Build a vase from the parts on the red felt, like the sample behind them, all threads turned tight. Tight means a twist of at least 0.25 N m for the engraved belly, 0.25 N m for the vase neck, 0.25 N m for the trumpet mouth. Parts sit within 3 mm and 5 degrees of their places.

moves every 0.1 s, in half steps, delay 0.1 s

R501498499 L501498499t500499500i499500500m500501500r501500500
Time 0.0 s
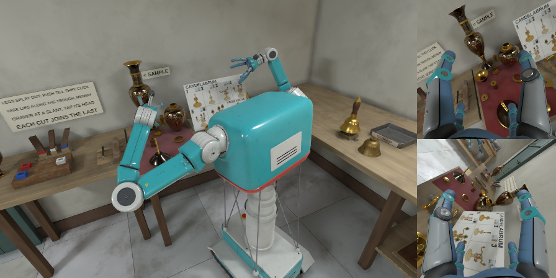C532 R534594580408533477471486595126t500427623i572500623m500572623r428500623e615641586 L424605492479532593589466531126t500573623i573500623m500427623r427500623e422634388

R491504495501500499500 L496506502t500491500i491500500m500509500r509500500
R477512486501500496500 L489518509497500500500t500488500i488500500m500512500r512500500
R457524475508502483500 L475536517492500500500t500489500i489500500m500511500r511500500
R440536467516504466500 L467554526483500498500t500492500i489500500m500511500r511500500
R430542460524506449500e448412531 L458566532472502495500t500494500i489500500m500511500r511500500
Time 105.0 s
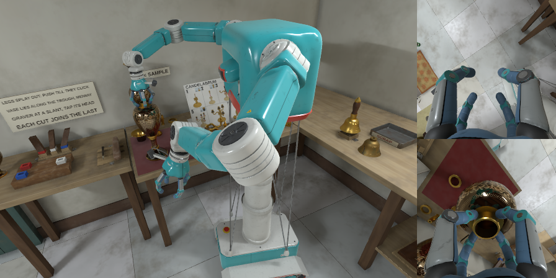C532 R413604514500600500413500451045t500471621i529500621m500530622r470500622e457533570 L457630391466594496448485584056t500535623i534500623m500466623r466500623e511558334

R501496501501384501500
R503496500500384500500e500500500
R501496499500384500500t500499500i501500500m500500499r499500500
R500496500500388500500t500499501i501500501m500501500r498500500
R501498501500424500500t500499501
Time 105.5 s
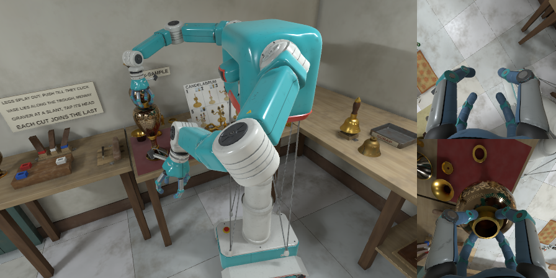C532 R413604514500600500502500400045t500471621i529500621m500529622r471500622e457534570 L457630391466594496448485584056t500535623i534500623m500466623r466500623e511558334

R503498500501468501500t500499501i502500501
Rt500498501m500502501r498500501
R503498500500500500500t500498501i502500501
hold
Rt500502500i499500500m500498500r501500500
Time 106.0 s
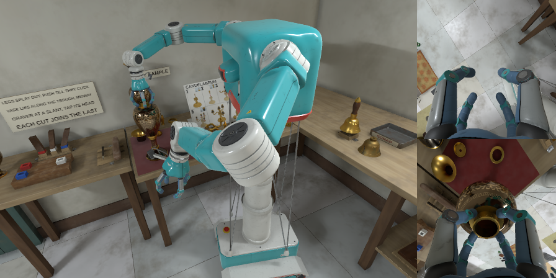C532 R413604514500600500535500406049t500469623i531500623m500531623r468500623e457535570 L457630391466594496448485584056t500535623i534500623m500466623r466500623e511558334

R500498500500506500500t500505500i490500500m500490500r510500500
R500498500500516500500t500505500m500493500
R501500501500534500500t500505500i495500500r505500500
R501502501500552500500t500504499i494500498m500494498r505500498
R500506500500562500500t500517492i475500488m500475488r524500488
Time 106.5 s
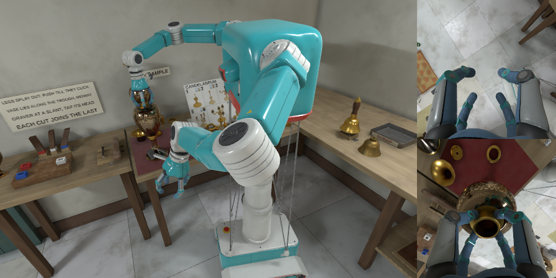C532 R413604515500600500523500403041t500472624i527500624m500527624r473500624e457535570 L457630391466594496448485584056t500535623i534500623m500466623r466500623e511558334

R500508500500564500500t500528484i460500474m500460473r539500474
R501510501500564500500t500533478i456500465m500456465r543500466
R501510501500564500500t500532479i456500466m500457466r542500467
R500512500500562500500i457500467m500457467
R501512499500560500500t500531480r542500468
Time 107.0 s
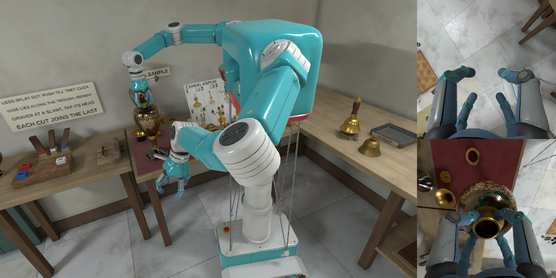C532 R413605515500600500466500406037t500475622i526500622m500525622r475500622e457536570 L457630391466594496448485584056t500535623i534500623m500466623r466500623e511558334

R501512499500558500500i457500468
R501512499500556500500
R501512499500556500500
R501512499500556500500
R501512499500558500500
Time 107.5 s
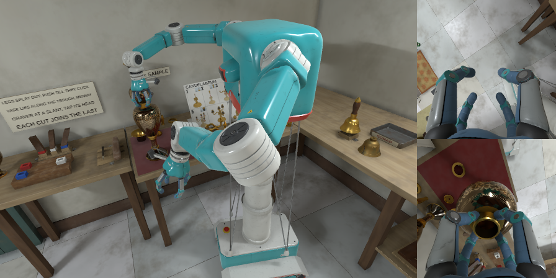C532 R413605515500600500423500436037t500475622i525500622m500525622r475500622e457536570 L457630391466594496448485584056t500535623i534500623m500466623r466500623e511558334

R501512499500556500500
R501512499500556500500
R501512499500558500500
R501512499500556500500
R501512499500556500500
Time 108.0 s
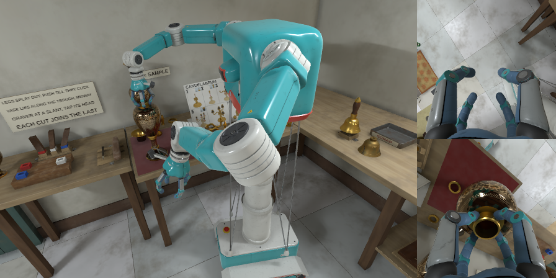C532 R413605515500600500401500484037t500475622i525500622m500525622r475500622e457536570 L458630391466594496448485584056t500535623i534500623m500466623r466500623e511558334

R501512499500558500500
R501512499500556500500
R501512499500556500500
R500512500500556500500
R500512500500556500500
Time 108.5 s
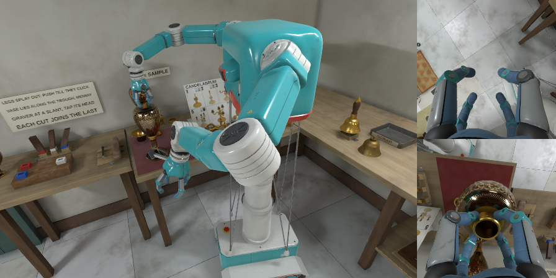C532 R413605515500600500406500535037t500475622i525500622m500525622r475500622e457537570 L457630391466594496448485584056t500535623i534500623m500466623r466500623e511558334

R500512500500558500500
R500512500500558500500
R500512500500558500500
R500512500500558500500
R500512500500556500500
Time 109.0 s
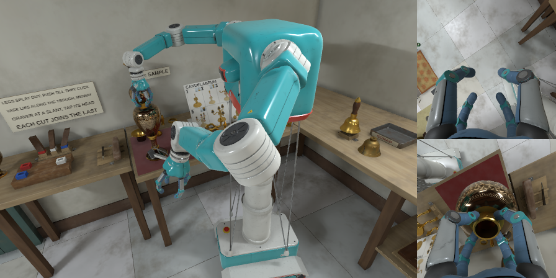C532 R413605515500600500436500577037t500475622i525500622m500525622r475500622e457537570 L458630391466594496448485584056t500535623i534500623m500466623r466500623e511558334

R500514500500544500500
R500514500500530500500
R499498501500496500500
R499498501500486500500
hold
